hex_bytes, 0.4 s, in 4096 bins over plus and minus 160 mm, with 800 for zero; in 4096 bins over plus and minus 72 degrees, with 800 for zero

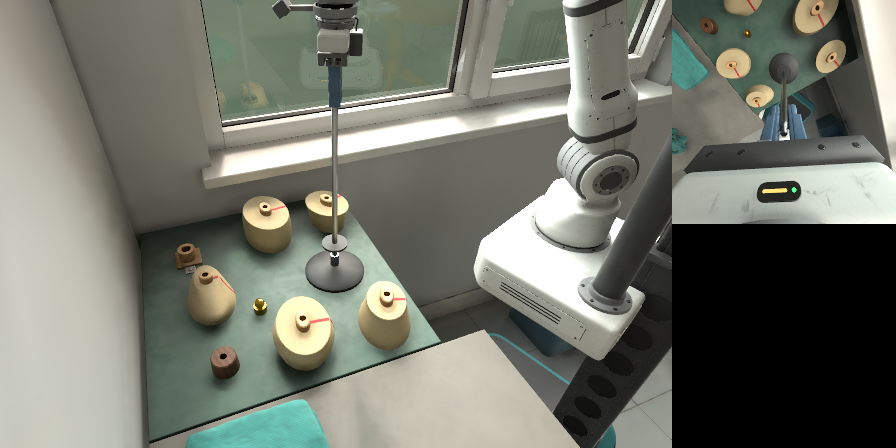R 0 295 744, 0 100 0, 8 0 100, 12. Base. Camera 721, 0 61 79, 100 0 0

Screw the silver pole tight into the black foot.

7FC804803800801D48FF0800800800
